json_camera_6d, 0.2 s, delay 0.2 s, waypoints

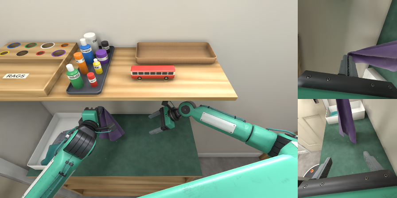R 14 133 754, -79 42 44, -3 -75 66, 87. L -219 48 638, -1 -46 89, -2 89 45, 2. Base. Camera 1690, 0 -66 -75
{"right": {"position": [0.014, 0.133, 0.754], "rotation": [-0.612, -0.513, -0.603, -0.027, -0.748, 0.663], "gripper": 0.087}, "left": {"position": [-0.219, 0.048, 0.638], "rotation": [1.000, 0.009, 0.018, -0.016, 0.890, 0.455], "gripper": 0.002}, "base": [0.000, 0.000, 0.000]}

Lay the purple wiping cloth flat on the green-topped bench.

{"right": {"position": [-0.047, 0.115, 0.776], "rotation": [-0.547, -0.360, -0.756, -0.400, -0.681, 0.614], "gripper": 0.057}, "left": {"position": [-0.219, 0.046, 0.639], "rotation": [1.000, 0.009, 0.018, -0.016, 0.890, 0.455], "gripper": 0.000}, "base": [0.000, 0.000, 0.000]}
